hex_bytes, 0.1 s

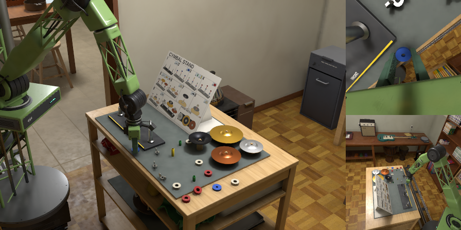R -159 1021 1455, 0 100 0, 7 0 -100, 35. Base. Camera 1805, 0 50 87, 100 0 0

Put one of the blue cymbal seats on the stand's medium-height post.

8467C46E7800800800C29800800800
